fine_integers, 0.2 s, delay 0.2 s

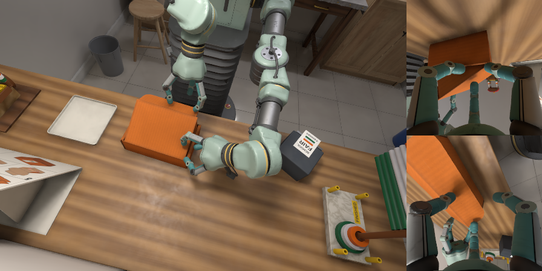R 495 4 136, 26 -2 -97, -42 90 -13, 78, tips 0 -47 147, 41 23 146, -41 23 147. L 636 55 84, -23 -70 -68, 95 1 -32, 41, tips 0 29 142, 24 -14 138, -25 -14 141. Base. Camera 889 95 633, -50 -2 -87, -22 97 11
49469,413,13628,-6459,28143,-1147,7779,0,-4709,14705,4079,2308,14629,-4052,2326,14654,63604,5488,8355,17211,19836,-10529,4062,0,2945,14211,2355,-1363,13849,-2459,-1395,14089,0,0,0

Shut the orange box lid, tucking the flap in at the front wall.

49371,467,13695,-6342,28170,-1173,7826,0,-4730,14708,4114,2318,14632,-4039,2328,14649,62945,5321,7668,17276,19990,-10773,9332,0,6526,14683,4331,-2522,14661,-4359,-2495,14689,15,1,1
